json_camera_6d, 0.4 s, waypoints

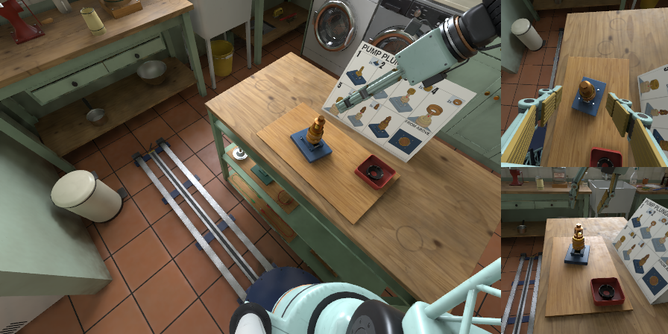R 311 -202 654, -44 23 87, 75 -45 49, 90. Camera 1578, 0 -50 -87
{"arm": {"position": [0.311, -0.202, 0.654], "rotation": [-0.502, -0.864, -0.027, 0.747, -0.449, 0.490], "gripper": 0.090}}

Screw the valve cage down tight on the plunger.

{"done": true}
